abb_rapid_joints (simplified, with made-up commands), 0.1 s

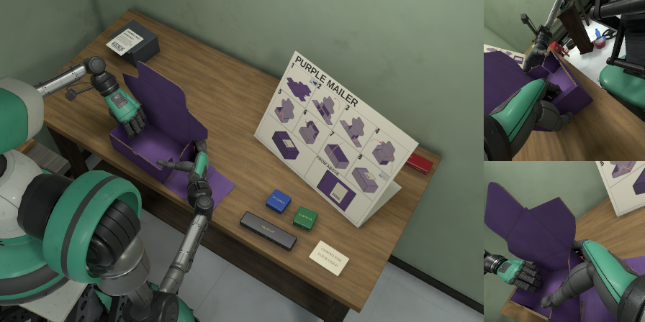R joints -11 14 -8 92 107 -30 -15, 447 -88 868, 25 96 -16, 97 -25 -2, 96, tips 26 -18 120, 21 111 121, 4 111 122, -12 108 121, -28 104 103. L joints 42 22 -44 66 80 -84 -88, 464 92 836, -1 -4 -100, 34 94 -4, 19, tips 16 -32 123, 21 -67 124, 4 -65 125, -12 -64 121, -28 -67 110. Torso joints 346. Base. Camera -241 -602 2103, 50 22 -84, 41 -91 0
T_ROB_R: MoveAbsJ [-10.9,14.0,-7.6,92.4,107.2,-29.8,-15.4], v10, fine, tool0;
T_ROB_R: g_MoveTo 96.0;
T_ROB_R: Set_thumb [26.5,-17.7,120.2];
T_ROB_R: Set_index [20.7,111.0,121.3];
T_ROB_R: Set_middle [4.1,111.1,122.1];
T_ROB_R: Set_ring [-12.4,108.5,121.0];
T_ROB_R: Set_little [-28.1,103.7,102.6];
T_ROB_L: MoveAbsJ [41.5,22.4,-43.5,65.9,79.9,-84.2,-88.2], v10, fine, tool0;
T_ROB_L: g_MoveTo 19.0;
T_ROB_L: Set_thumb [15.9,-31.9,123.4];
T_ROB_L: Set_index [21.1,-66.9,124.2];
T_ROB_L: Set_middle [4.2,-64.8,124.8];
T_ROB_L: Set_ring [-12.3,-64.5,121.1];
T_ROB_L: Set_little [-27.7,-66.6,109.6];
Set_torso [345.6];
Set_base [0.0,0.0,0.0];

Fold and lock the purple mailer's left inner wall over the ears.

T_ROB_R: MoveAbsJ [-10.9,12.9,-7.0,91.5,107.9,-30.8,-18.0], v50, fine, tool0;
T_ROB_R: Set_thumb [14.9,-16.8,120.4];
T_ROB_R: Set_index [21.0,108.4,122.3];
T_ROB_R: Set_middle [4.1,110.9,122.1];
T_ROB_R: Set_ring [-12.3,108.4,121.0];
T_ROB_R: Set_little [-28.1,103.7,102.7];
T_ROB_L: MoveAbsJ [42.7,20.7,-40.9,58.9,84.8,-86.5,-94.3], v300, fine, tool0;
T_ROB_L: g_MoveTo 0.0;
T_ROB_L: Set_thumb [15.9,-47.9,118.3];
T_ROB_L: Set_index [20.1,-60.9,123.2];
T_ROB_L: Set_middle [4.2,-58.8,122.8];
T_ROB_L: Set_ring [-12.3,-62.5,121.1];
T_ROB_L: Set_little [-27.7,-64.6,109.6];
Set_base [0.1,0.1,0.0];
